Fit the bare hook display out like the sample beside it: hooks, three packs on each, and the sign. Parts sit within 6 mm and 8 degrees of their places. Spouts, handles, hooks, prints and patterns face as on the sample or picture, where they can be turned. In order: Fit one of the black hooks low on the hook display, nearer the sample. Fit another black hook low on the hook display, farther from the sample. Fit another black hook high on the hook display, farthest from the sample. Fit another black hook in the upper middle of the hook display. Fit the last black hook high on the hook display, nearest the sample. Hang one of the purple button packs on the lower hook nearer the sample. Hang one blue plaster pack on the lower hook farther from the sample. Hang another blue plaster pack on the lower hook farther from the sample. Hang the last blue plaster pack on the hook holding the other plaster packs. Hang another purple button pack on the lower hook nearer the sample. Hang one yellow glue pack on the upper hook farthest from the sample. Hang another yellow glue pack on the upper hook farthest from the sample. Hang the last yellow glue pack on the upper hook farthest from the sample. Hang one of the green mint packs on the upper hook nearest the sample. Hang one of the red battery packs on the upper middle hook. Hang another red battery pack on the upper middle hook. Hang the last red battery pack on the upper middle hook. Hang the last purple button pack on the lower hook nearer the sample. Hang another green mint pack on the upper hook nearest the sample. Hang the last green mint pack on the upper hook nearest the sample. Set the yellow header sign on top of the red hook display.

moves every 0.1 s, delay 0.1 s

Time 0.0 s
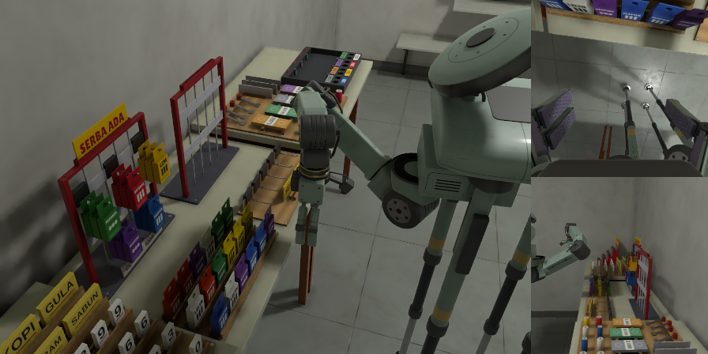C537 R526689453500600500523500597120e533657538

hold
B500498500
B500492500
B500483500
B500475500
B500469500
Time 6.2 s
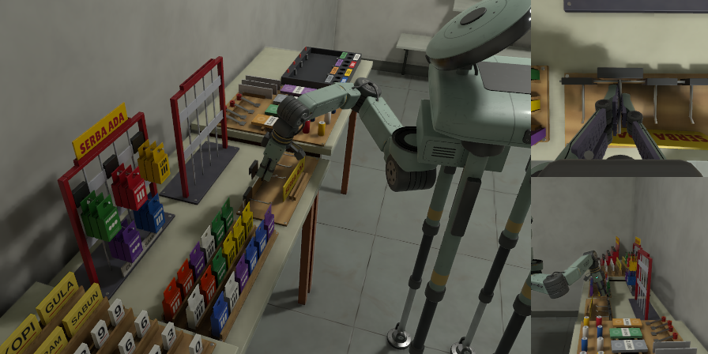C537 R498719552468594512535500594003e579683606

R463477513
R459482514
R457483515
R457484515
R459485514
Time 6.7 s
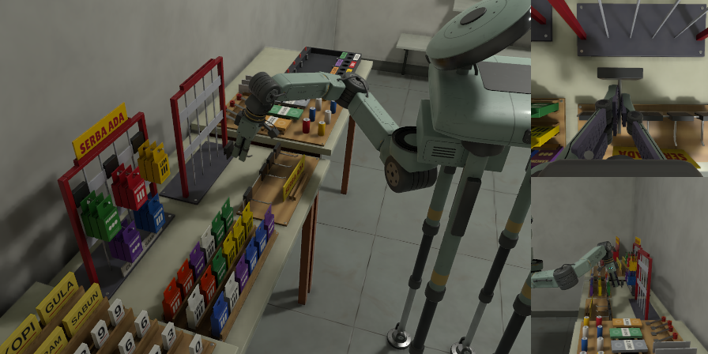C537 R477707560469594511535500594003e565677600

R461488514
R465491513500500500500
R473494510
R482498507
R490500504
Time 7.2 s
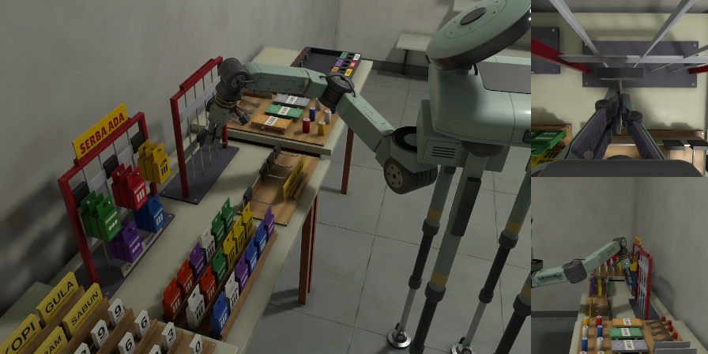C537 R459702566470595511535500594003e555675593

R497500501
hold
hold
R496501502
R493503503500499500500
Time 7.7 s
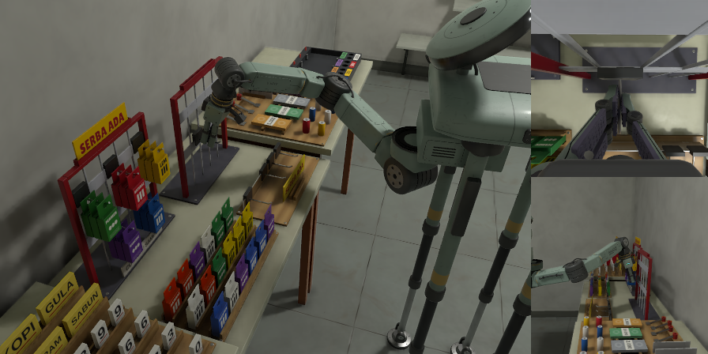C537 R457702566469594511535500594003e554675593

R494505502
R497508501
R499511501
R500513501
R501509500500500500500
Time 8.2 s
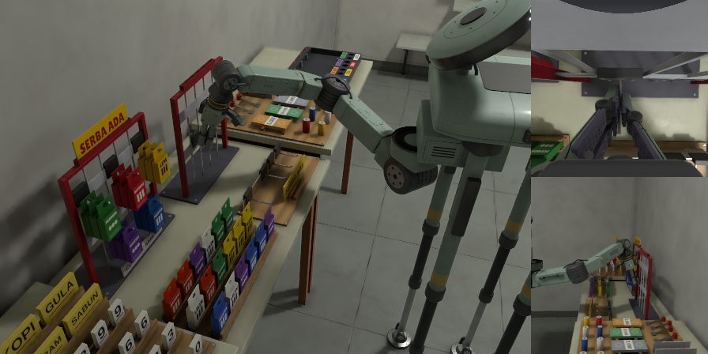C537 R455705567469594511534500594003e553676593

hold
hold
R501500499500500500512
hold
hold
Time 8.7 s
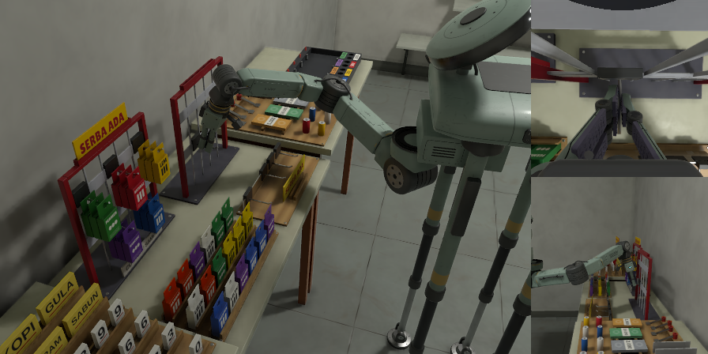C537 R455708567468594512534500594007e554677594

R500500500
R501498500
R506489498
R514479495e505493501
R528477492
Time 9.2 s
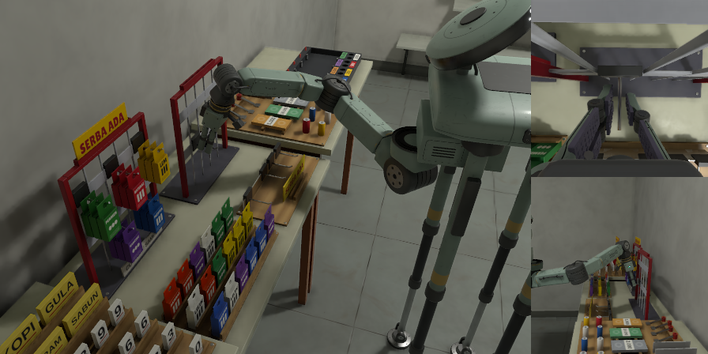C537 R457705567468594511534500594018e555676594

R542484492
R549496498
R551507506
R548518514
R544524519
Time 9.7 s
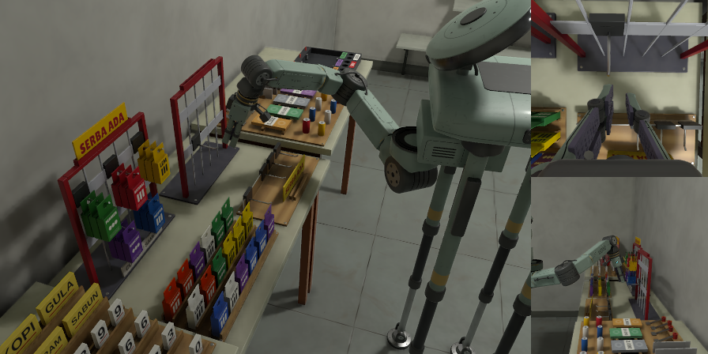C537 R480701566468594512534500594018e575677604

R544528521
R544528521
R543528521
R542528521
R535529518500500500500
